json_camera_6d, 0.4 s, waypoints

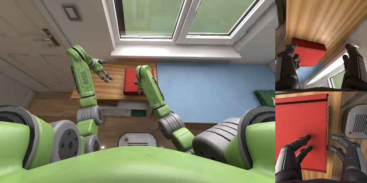R 32 -20 796, 0 34 94, -1 94 -34, 54, tips 19 -35 147, 18 35 146, -18 35 146, -18 -34 147. L -232 -146 732, 25 12 96, -41 -89 22, 126, tips 18 74 147, 18 -74 147, -18 -74 146, -18 74 147. Base. Head 0 62. Camera 778, 0 -47 -88
{"right": {"position": [0.032, -0.020, 0.796], "rotation": [1.000, 0.012, -0.005, -0.013, 0.941, -0.339], "gripper": 0.054, "thumb": [0.019, -0.035, 0.147], "index": [0.018, 0.035, 0.146], "middle": [-0.018, 0.035, 0.146], "ring": [-0.018, -0.034, 0.147]}, "left": {"position": [-0.232, -0.146, 0.732], "rotation": [-0.879, 0.446, 0.168, -0.408, -0.886, 0.220], "gripper": 0.126, "thumb": [0.018, 0.074, 0.147], "index": [0.018, -0.074, 0.147], "middle": [-0.018, -0.074, 0.146], "ring": [-0.018, 0.074, 0.147]}, "base": [0.000, 0.000, 0.000], "head": [0.000, 1.082]}

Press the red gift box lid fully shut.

{"right": {"position": [0.032, -0.034, 0.770], "rotation": [1.000, 0.011, -0.005, -0.012, 0.940, -0.340], "gripper": 0.103, "thumb": [0.019, -0.061, 0.147], "index": [0.018, 0.062, 0.147], "middle": [-0.018, 0.061, 0.147], "ring": [-0.018, -0.062, 0.147]}, "left": {"position": [-0.232, -0.146, 0.731], "rotation": [-0.879, 0.448, 0.165, -0.410, -0.885, 0.220], "gripper": 0.126, "thumb": [0.018, 0.074, 0.147], "index": [0.018, -0.074, 0.146], "middle": [-0.018, -0.074, 0.146], "ring": [-0.018, 0.074, 0.146]}, "base": [0.000, 0.000, 0.000], "head": [0.000, 1.082]}
